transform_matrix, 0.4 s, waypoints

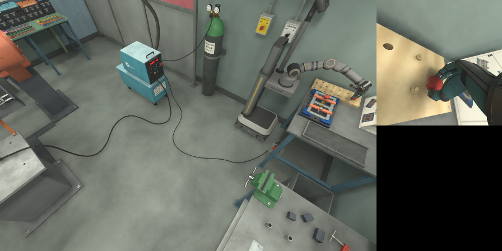R 635 133 227, 0 0 -100, 55 84 0, 35, tips 13 15 104, 18 63 105, 3 62 105. Base. Camera 87 -1642 1325, -36 43 -83, 78 62 -2
matrix: -0.837 0.547 0.002 0.635 0.547 0.837 0.002 0.133 0.000 0.003 -1.000 0.227; gripper: 0.035; thumb: 0.013 0.015 0.104; index: 0.018 0.063 0.105; middle: 0.003 0.062 0.105
base: 0.000 0.000 0.000

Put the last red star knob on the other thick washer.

matrix: -0.837 0.547 0.003 0.579 0.547 0.837 0.003 0.133 -0.001 0.004 -1.000 0.258; gripper: 0.019; thumb: 0.014 0.027 0.102; index: 0.018 0.055 0.104; middle: 0.003 0.059 0.104
